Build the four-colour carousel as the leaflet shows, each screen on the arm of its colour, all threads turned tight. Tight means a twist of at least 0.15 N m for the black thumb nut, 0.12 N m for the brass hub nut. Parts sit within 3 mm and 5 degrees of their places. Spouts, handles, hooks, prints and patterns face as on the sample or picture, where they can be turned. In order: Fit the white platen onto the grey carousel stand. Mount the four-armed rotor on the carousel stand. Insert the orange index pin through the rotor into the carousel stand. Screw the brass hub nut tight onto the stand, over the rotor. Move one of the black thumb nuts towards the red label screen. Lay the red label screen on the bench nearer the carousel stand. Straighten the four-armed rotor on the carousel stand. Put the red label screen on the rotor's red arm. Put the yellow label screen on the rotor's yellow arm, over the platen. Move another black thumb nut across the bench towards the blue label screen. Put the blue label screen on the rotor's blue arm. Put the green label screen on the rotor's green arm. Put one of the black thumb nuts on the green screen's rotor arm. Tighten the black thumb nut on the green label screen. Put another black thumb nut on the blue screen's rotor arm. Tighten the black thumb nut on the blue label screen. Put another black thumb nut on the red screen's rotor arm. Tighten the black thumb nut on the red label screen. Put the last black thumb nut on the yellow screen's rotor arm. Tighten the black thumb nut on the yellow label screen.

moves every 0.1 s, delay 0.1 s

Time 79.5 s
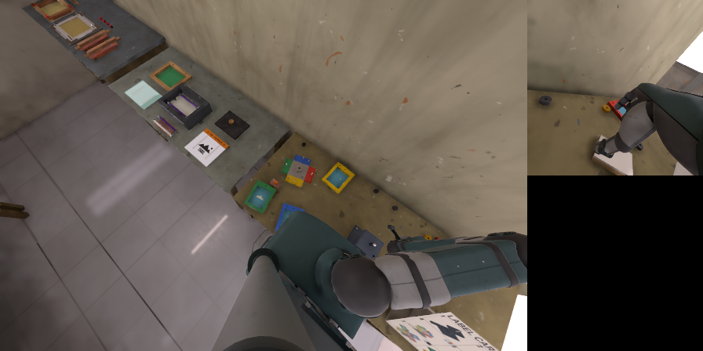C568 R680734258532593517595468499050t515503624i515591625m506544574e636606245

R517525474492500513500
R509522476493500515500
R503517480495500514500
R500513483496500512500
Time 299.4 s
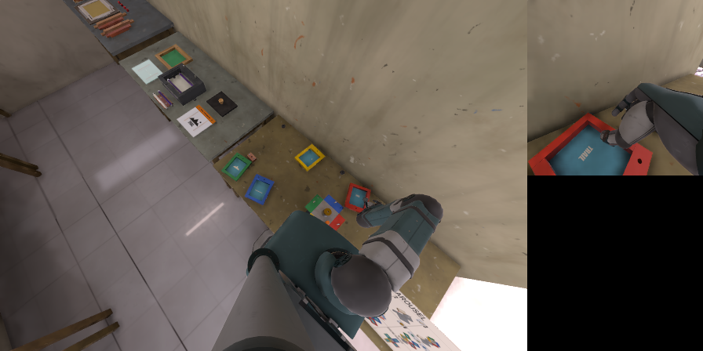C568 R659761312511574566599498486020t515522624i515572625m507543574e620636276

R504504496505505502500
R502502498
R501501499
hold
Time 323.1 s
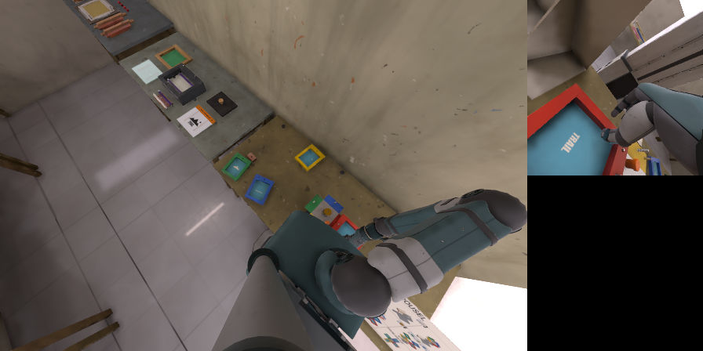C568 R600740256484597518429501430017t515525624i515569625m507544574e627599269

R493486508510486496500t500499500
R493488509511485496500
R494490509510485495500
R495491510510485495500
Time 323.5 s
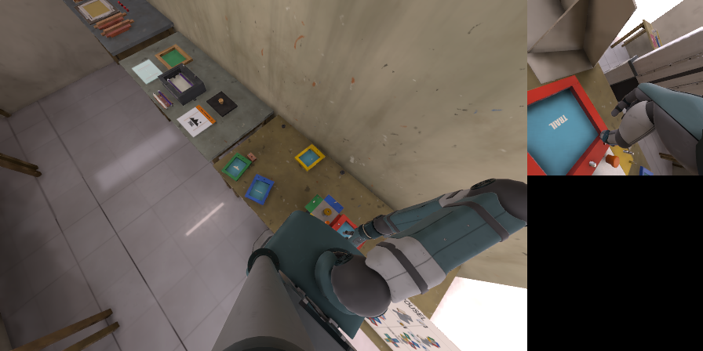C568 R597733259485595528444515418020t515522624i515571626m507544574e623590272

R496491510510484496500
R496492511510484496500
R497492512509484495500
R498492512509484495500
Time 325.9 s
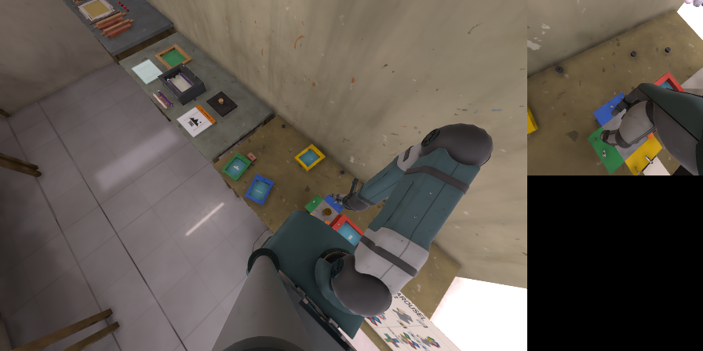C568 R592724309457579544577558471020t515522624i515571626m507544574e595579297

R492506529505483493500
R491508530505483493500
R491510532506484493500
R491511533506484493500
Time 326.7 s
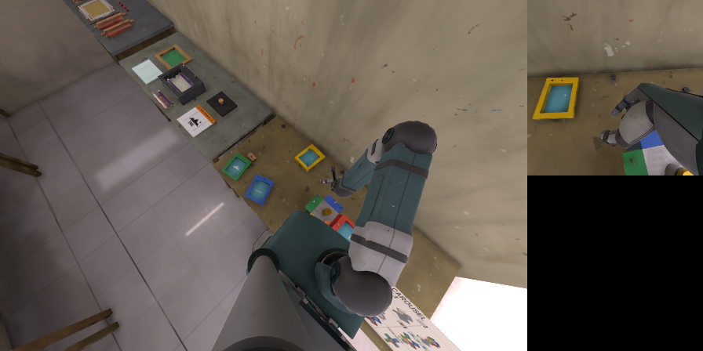C568 R584732335454582535589540523020t515522624i515571626m507544574e583591308

R485520537506484492500
R484523538506484492500
R482527540507484492500
R481529540507485492500
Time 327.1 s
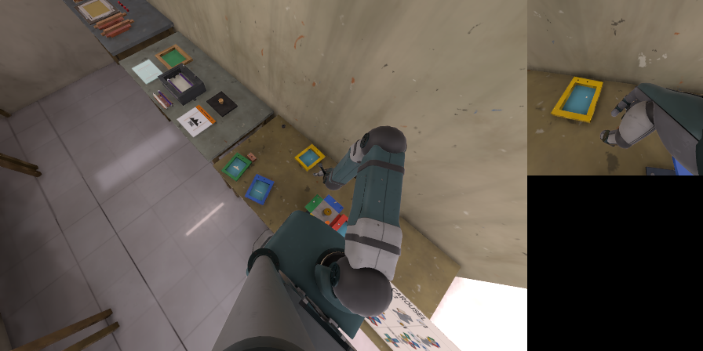C568 R577743353457585530583525550020t515522624i515571626m507544574e574607314

R480530540507485491500
R480530540507485491500
R482527536506487492500
R485523531506490493500
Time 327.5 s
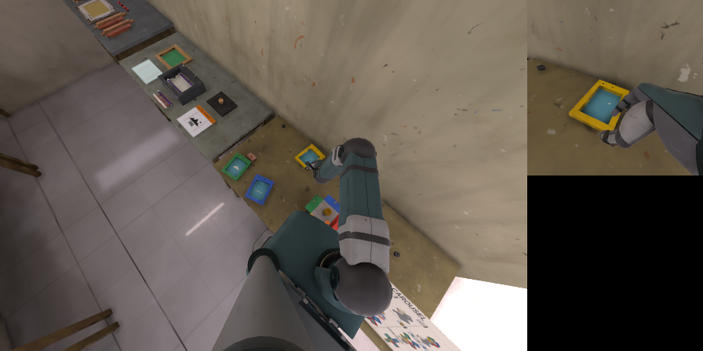C568 R570754368461587529573511567020t515522624i515571626m507544574e568620315

R490517523505493495500
R493511515503495497500
R497505507
R500502502
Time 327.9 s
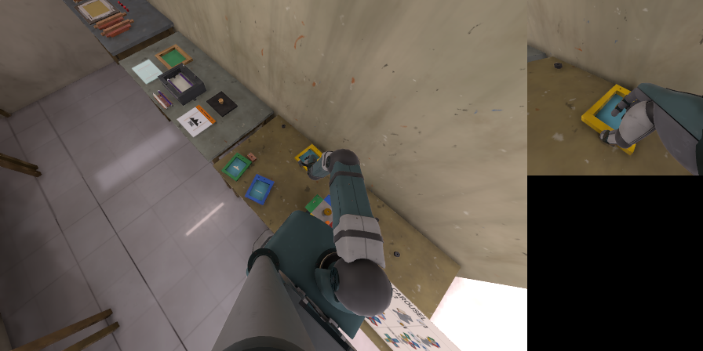C568 R564762379464588530565501576020t515522624i515571626m507544574e564633313

hold
hold
R502507499t500504500i500497500
R502513499i500496499
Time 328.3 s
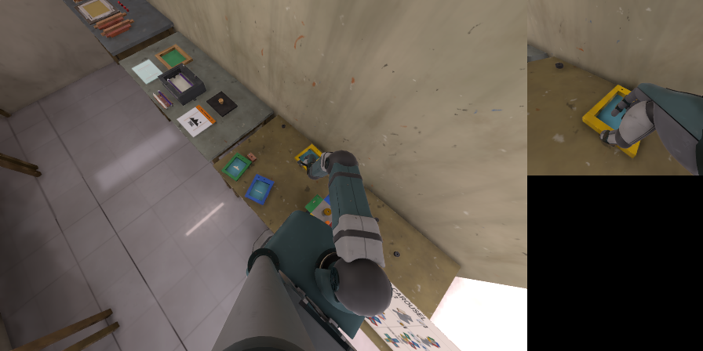C568 R564763379464588530565500576020t515522624i515571626m507544574e563635312

R502515499500500500500t500503500i500497500
R502513500t500504499i500495499
R501513500t500499500i500501500
R500510500t500505499i500496499
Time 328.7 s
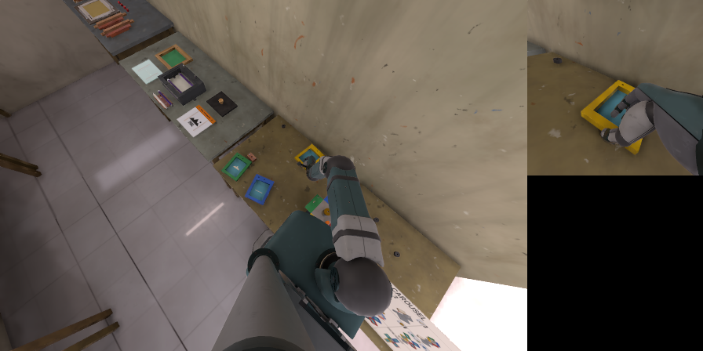C568 R565768379464588530565500576015t515526624i516567625m507544574e563640311

R500506500t500499501i500502501
hold
hold
Rt500505500i500495500
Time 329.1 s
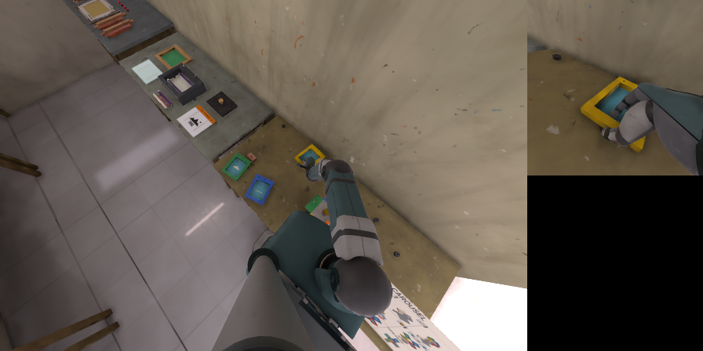C568 R565771379464588530565500576015t515526625i516568626m507544574e563643309

Rt500506500i500494500
Rt500506500i500494500
Rt500505500i500494500
Rt500501499i500498499
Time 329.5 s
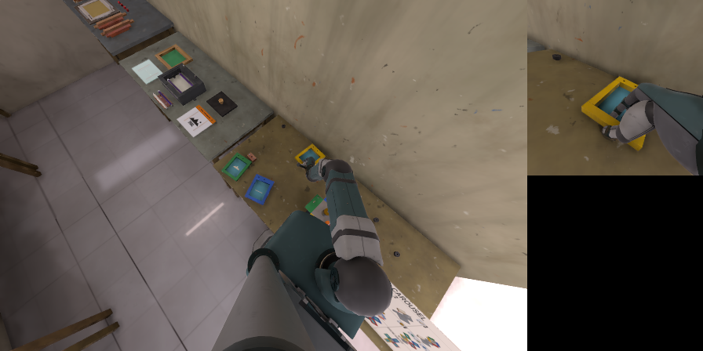C568 R565771379464588530565500576007t515531625i516563626m507544574e563643309

Rt501506498i501493498
Rt501512496i502488496m500500497
Rt501515495i502485495
Ri502486495m500500497
Rm500500497
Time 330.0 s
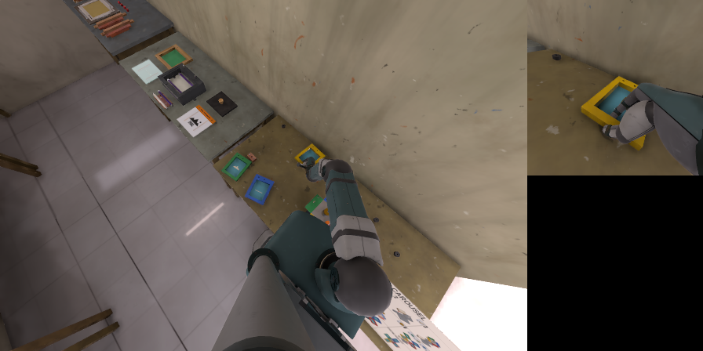C568 R565771379464588530565500576005t515532624i515560625m507544571e563643309

Rt501514496m500500497
Rm500500497
hold
R500500498m500500497
R500500493499498498500
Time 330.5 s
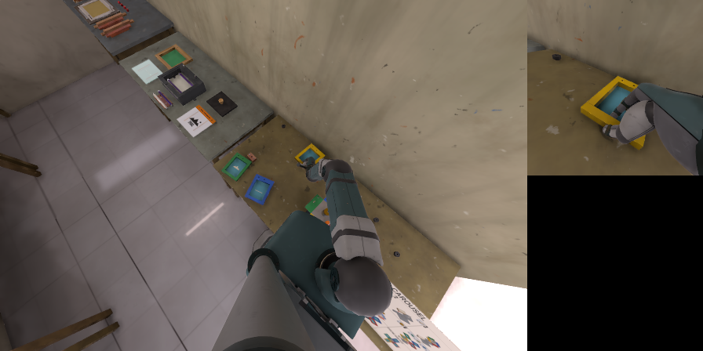C568 R565771379464588530565500576005t515532624i516560625m507544568e563643309

R499499486497495496500
R498498480496493494500m500500497
R498499476495492493500
R498499474495492493500
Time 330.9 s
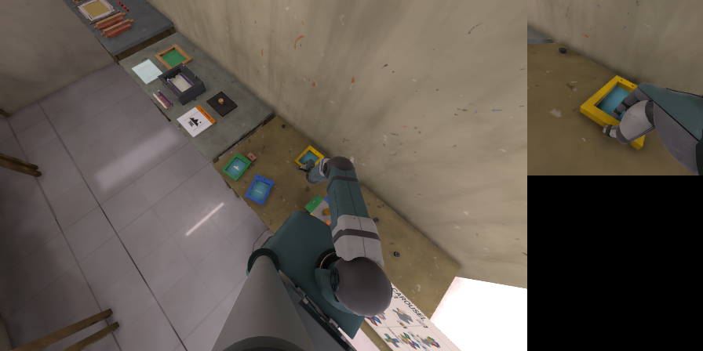C568 R565771372468592524559499581005t515532624i516560625m507544564e564640311

R498499475495491493500
R498500476495491493500
R499500479496491493500
R500500481496491493500
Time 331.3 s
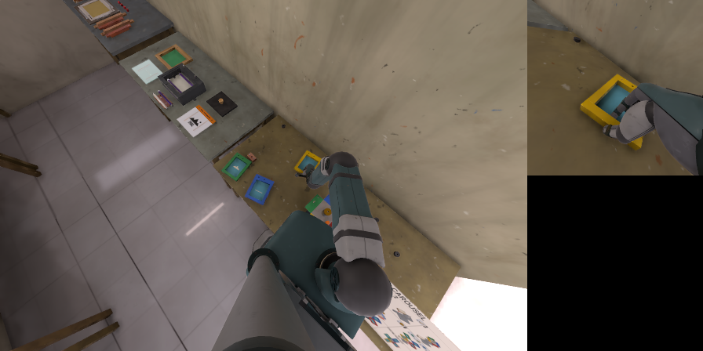C568 R564771361476596514548499588005t515532624i516560625m507544563e564635312

R500500484496491493500
R501499488497491493500
R501500490497491493500
R501500494497493495500
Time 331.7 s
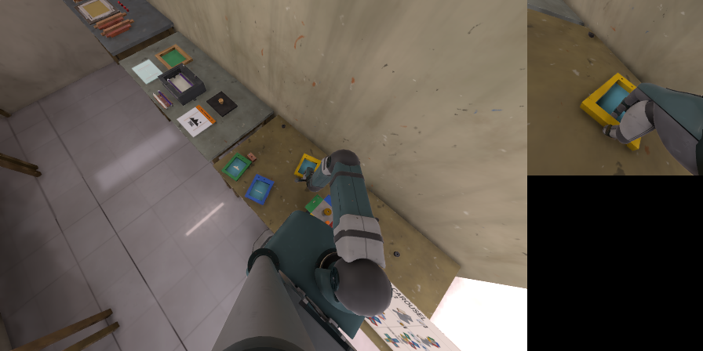C568 R565771355485599506536499593005t515532624i516560625m507544563e565632313

R501500496498495496500t502511497i502490497m500501500
Rt500504499i500497499
Rt500499500i500501500m500499500
Rt499497500i499503500m500499500
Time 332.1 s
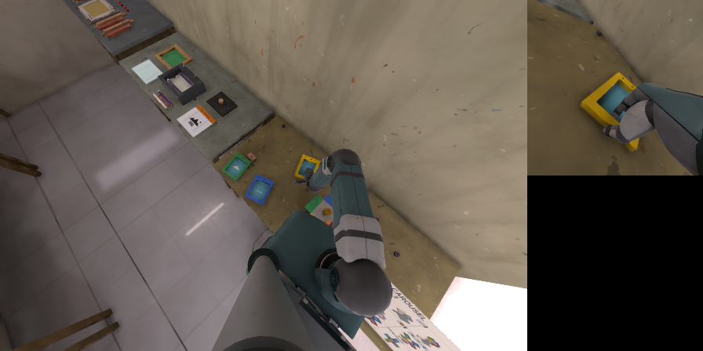C568 R566771353490599503530500596006t515532624i515561625m507545563e565631313

Rt500495500i500505500
Rt500493500i500507500m500501504
Rt500495500m500500504
Ri500503500m499500506
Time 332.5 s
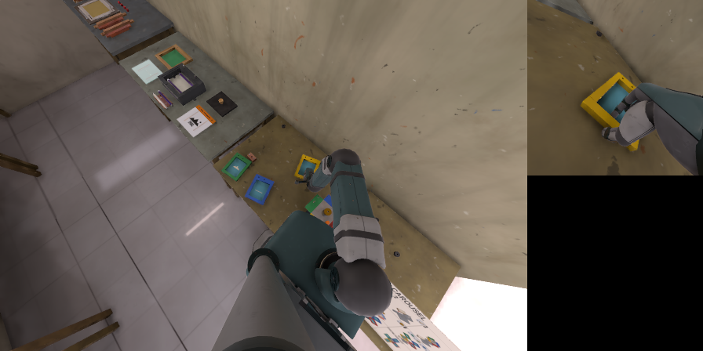C568 R566771353490599503530500595015t515526624i515567625m507544565e565631313

Rm499500506
Rm499500506
Rm500500505
Rm500500502
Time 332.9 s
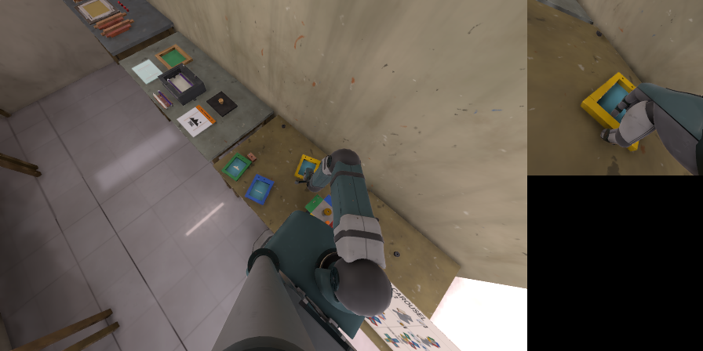C568 R566771353490599503530500595017t515524624i515569625m506544572e565631313

Rm500500501
R500498500m500500501
R500490500
R501481502t501494500i500506500
R505474511500501500500t501492500i500508500
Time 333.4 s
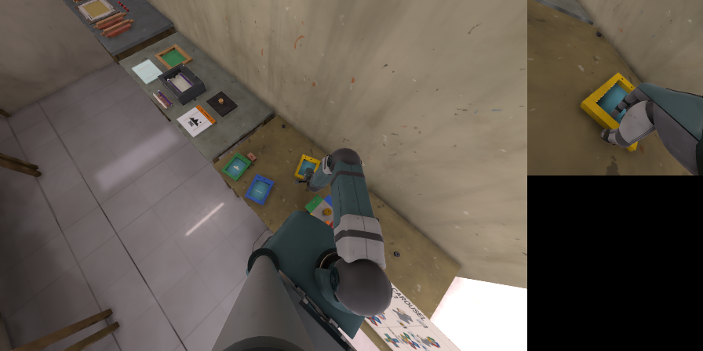C568 R566769353490599503530500595017t515524624i515569625m506543574e565630314

R510471522500502501500t500493500
R515476533500504501500
R519484540500504501500
R521493544500504501500
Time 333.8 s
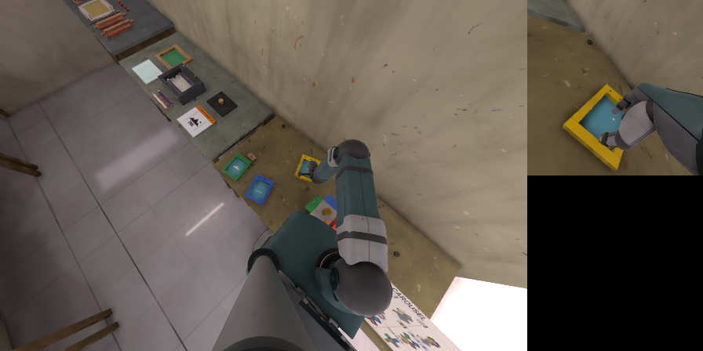C568 R569759362489599504533500594028t515517624i515577625m506543574e567620315

R521501544501504501500
R518509538501504501500
R515513530501503501500
R511512521
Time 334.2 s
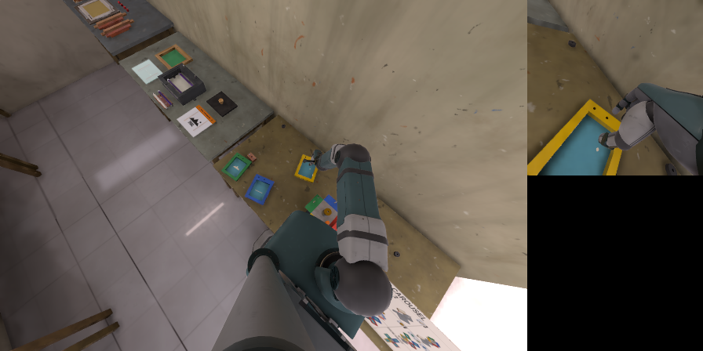C568 R577758380487599505538500592029t515517624i515577625m506544574e569627313

R507509513501501500500
R504505506
hold
hold
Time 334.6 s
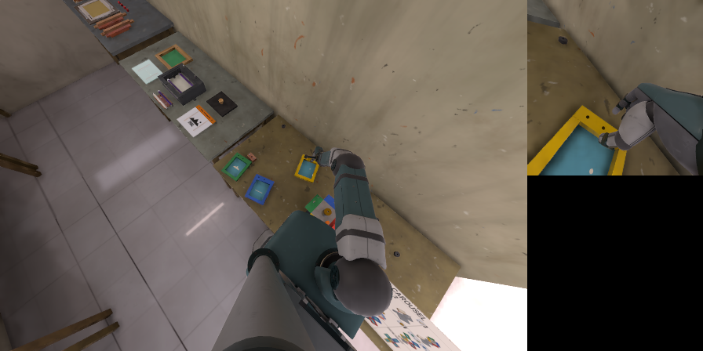C568 R581762387487599506540500592029t515517624i515577625m506544574e570635311

hold
R500507499t500504500i500497500
R499514499t501513498i501488498m500500498
R499515499t500506499i500495499m500500499
